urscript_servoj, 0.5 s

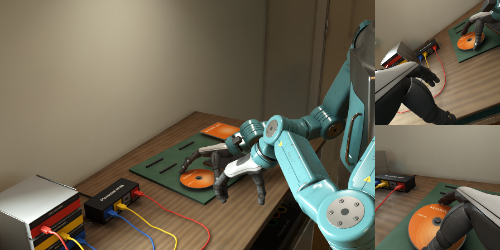R joints 21 12 -35 94 -8 -48 82, 556 -63 26, 34 55 -76, 90 -44 8, 96, tips 15 -19 119, 21 108 122, 4 113 122. L joints 45 51 -60 135 30 -83 65, 399 162 115, -6 -7 -100, -99 13 5, 76, tips 15 -1 124, 21 -92 126, 4 -93 125. Torso joints 310. Base. Camera 337 1021 678, 20 -90 -39, -98 -21 -3
servoj([0.3667, 0.2147, -0.6085, 1.6335, -0.1363, -0.8304, 1.4372]) # right
rq_move(0) # right
set_thumb([0.015, -0.019, 0.119]) # right
set_index([0.021, 0.108, 0.122]) # right
set_middle([0.004, 0.113, 0.122]) # right
servoj([0.7854, 0.8958, -1.0428, 2.3636, 0.5282, -1.4441, 1.1427]) # left
rq_move(52) # left
set_thumb([0.015, -0.001, 0.124]) # left
set_index([0.021, -0.092, 0.126]) # left
set_middle([0.004, -0.093, 0.125]) # left
set_torso([0.310])
set_base([0.000, 0.000, 0.0000])

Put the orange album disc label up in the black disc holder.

servoj([0.3660, 0.2372, -0.6010, 1.6997, -0.1058, -0.8862, 1.4189]) # right
set_thumb([0.015, -0.017, 0.119]) # right
set_index([0.021, 0.107, 0.123]) # right
set_middle([0.004, 0.109, 0.123]) # right
rq_move(53) # left
set_index([0.021, -0.091, 0.125]) # left
set_middle([0.004, -0.092, 0.125]) # left
set_base([0.000, 0.000, 0.0003])
